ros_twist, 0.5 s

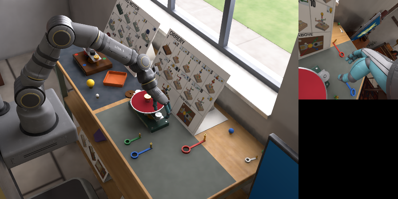R 491 -211 127, -1 1 -100, 24 -97 -1, 46, tips 13 10 104, 20 69 106, 6 69 105. Base. Camera -42 -1007 1043, 38 64 -66, 86 -52 0

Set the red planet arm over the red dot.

twist: {linear: {x: 0.054, y: -0.186, z: -0.105}, angular: {x: 0.00, y: 0.00, z: -0.42}}
gripper: {position: 0.047}
thumb: {thumb_x: 0.000, thumb_y: 0.000, thumb_z: 0.000}
index: {index_x: 0.000, index_y: 0.000, index_z: 0.000}
middle: {middle_x: 0.000, middle_y: 0.000, middle_z: 0.000}
cmd_vel: {linear: {x: 0.000, y: 0.000}, angular: {z: 0.000}}
